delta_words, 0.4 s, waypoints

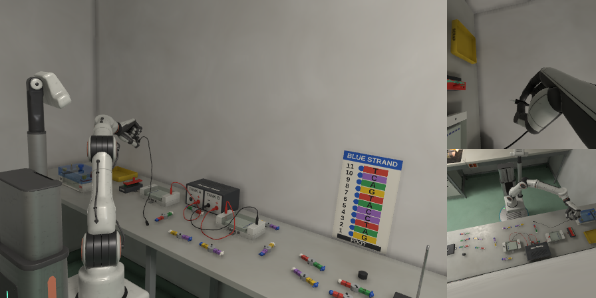R -436 404 1884, 63 65 42, -21 -39 90, 0, tips 25 53 154, 26 80 156, 9 64 89, -14 61 79, -31 60 72. Base. Camera 720, 1 21 98, 100 -7 0

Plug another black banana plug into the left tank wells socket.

R right 59 down 139 away 49 tipnear 16 ccw 2 tipright 23t501511495i502489495m500500500r500500500l501500500 B500500500
